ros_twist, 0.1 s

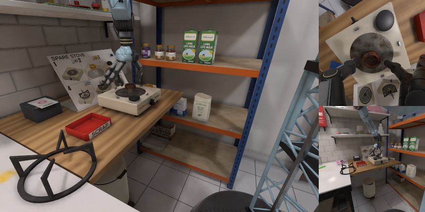R 618 -401 138, -1 1 -100, 77 63 -1, 69, tips 0 -47 176, 30 125 157, 0 45 178, -30 124 157. Base. Camera 379 395 379, 9 -90 -43, -99 -10 1

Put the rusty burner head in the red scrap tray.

twist: {linear: {x: 0.003, y: 0.002, z: -0.069}, angular: {x: 0.00, y: 0.00, z: 0.00}}
gripper: {position: 0.059}
thumb: {thumb_x: 0.000, thumb_y: 0.000, thumb_z: 0.000}
index: {index_x: 0.000, index_y: 0.000, index_z: 0.000}
middle: {middle_x: 0.000, middle_y: 0.000, middle_z: 0.000}
ring: {ring_x: 0.000, ring_y: 0.000, ring_z: 0.000}
cmd_vel: {linear: {x: 0.000, y: 0.000}, angular: {z: 0.00}}
